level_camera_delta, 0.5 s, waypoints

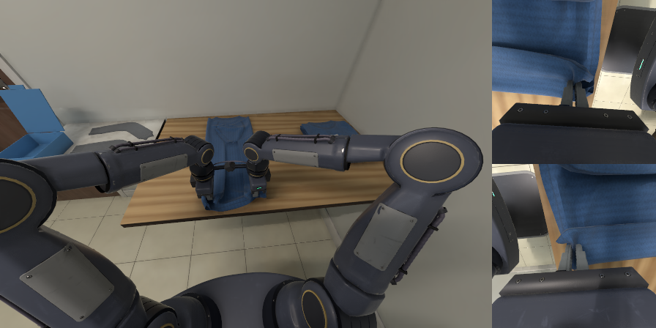R 34 508 358, 0 100 3, -11 -3 99, 8. L -132 510 343, -1 100 4, 11 4 -99, 4. Base. Head -6 45. Camera 555, 0 71 70, 100 0 0

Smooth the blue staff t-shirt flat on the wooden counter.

R500472500503500500499 L500471499503500500496 B500500500 E501500
